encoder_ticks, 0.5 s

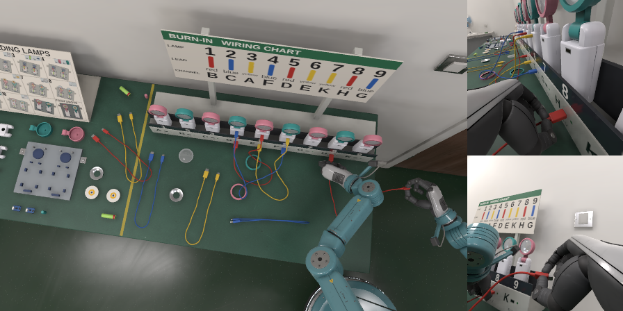R joints 40 11 -52 85 -15 -8 78, 569 100 146, 37 79 -49, 71 11 70, 0, tips 18 35 106, 19 54 108, 7 44 68. L joints 53 27 -54 72 2 -86 138, 641 327 28, 55 0 -83, 0 -100 0, 0, tips 18 -37 105, 19 -51 107, 7 -45 63. Torso joints 298. Base. Camera 287 637 1357, 24 3 -97, 15 -99 1
2498,2178,1451,3020,1878,1955,2932,0,18,35,106,19,54,108,7,44,68,2651,2355,1430,2869,2065,1067,3614,0,18,-37,105,19,-51,107,7,-45,63,298,0,0,2048

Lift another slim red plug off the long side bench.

2499,2178,1451,3019,1878,1955,2932,0,18,38,106,19,52,107,7,44,68,2651,2355,1431,2870,2065,1070,3613,10,18,-26,107,17,-68,108,7,-44,70,298,0,0,2048
